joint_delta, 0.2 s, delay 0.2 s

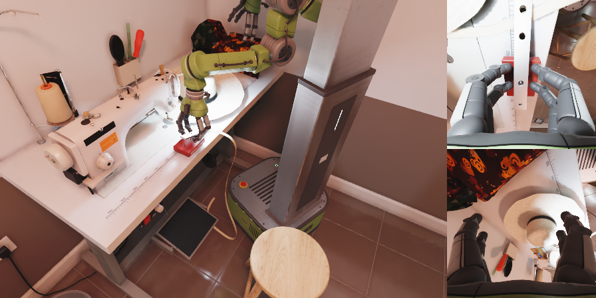R joints -38 -35 62 97 132 132 -1, 371 32 1008, 27 21 -94, -96 18 -23, 126, tips 18 -74 147, 18 74 147, -18 74 147, -18 -74 147. L joints 82 -29 16 110 141 109 86, 100 452 801, -6 13 -99, -93 -38 0, 31, tips 19 23 146, 18 -24 147, -18 -23 147, -18 23 147. Torso joints 785. Base. Camera -578 838 1455, 58 -45 -68, -59 -81 3

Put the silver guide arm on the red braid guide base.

Rr500500500 L405436456566487319687499t500500500i500500500m500500499r500499500 B500500500
